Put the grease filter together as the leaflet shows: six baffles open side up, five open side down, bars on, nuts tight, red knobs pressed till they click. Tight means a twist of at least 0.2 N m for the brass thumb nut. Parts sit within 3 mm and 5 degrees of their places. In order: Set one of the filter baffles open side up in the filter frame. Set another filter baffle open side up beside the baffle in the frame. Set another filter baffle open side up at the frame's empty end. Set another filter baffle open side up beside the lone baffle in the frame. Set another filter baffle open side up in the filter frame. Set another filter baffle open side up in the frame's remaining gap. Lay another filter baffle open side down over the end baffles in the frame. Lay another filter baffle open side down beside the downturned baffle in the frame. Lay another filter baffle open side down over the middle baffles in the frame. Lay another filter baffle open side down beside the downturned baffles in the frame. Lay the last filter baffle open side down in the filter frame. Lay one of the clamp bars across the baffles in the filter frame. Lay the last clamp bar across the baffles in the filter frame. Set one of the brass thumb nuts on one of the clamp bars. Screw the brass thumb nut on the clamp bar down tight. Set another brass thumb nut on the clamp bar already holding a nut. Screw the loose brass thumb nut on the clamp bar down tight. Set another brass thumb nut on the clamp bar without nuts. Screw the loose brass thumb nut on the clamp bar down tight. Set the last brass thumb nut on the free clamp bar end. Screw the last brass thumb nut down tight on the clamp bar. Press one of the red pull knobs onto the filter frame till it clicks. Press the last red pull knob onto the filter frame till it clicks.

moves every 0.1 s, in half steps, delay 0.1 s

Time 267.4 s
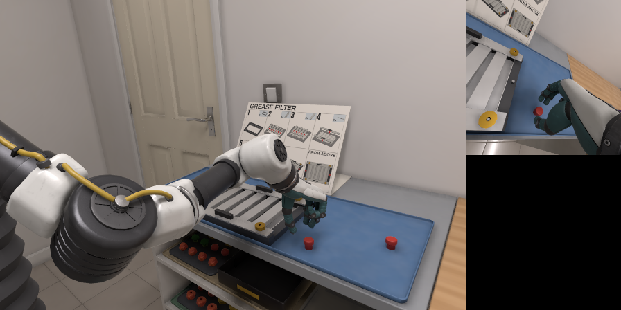C517 R535594397500600500587500550033t514523624i524571625m507571625r490541566l479539559e460543325

R506498494
hold
hold
hold
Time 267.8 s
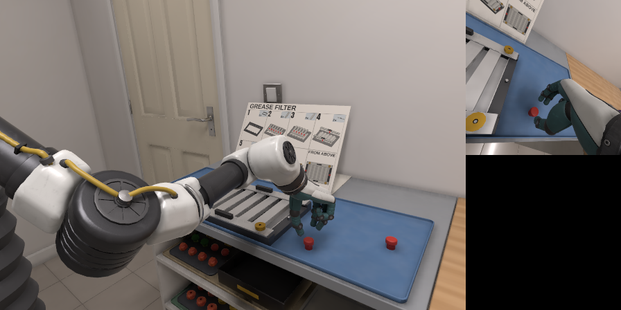C517 R537594397500600500587500550033t514523624i524571625m507571625r490541566l479539559e460542325

hold
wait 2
R499514501t501501500i499499500m500499500
R499532501500502500500t501507499i499496499m500497499r500500499l500500499
R499534501t501502500i500499500m500499500r500500501l501500500
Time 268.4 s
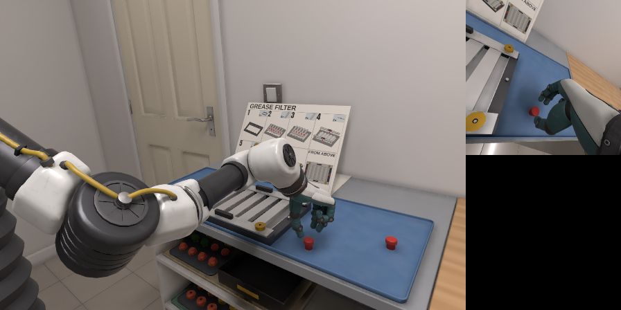C517 R537597397500600500587500550029t515525624i523569625m507569625r490541565l479539559e459544327

R497524500t501507499i500497499m500497499r500500499l500500499
R497514500t500500501i500501500m500500501r500500501l500500501
R497508500t500497501i500501501m500501501
Ri500502501
